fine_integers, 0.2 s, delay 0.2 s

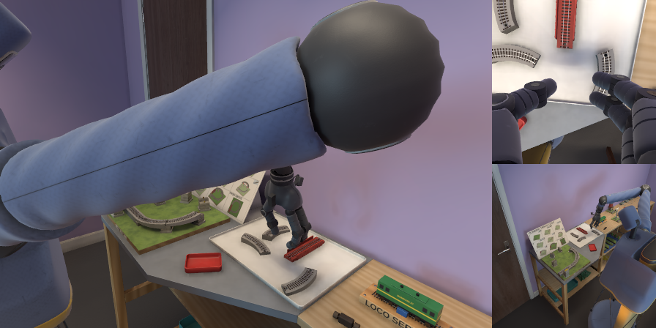R 672 -341 135, 19 5 -98, 2 -100 -5, 47, tips 0 -35 176, 15 34 178, -15 34 178. Camera 98 -824 566, 63 72 -29, 76 -66 2
67200,-34149,13476,-30734,-255,-2986,4656,0,-3527,17626,1517,3407,17766,-1517,3351,17808

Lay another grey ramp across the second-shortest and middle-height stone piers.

68909,-40589,8440,-31238,-945,-1316,4661,0,-3476,17633,1517,3349,17754,-1517,3342,17801
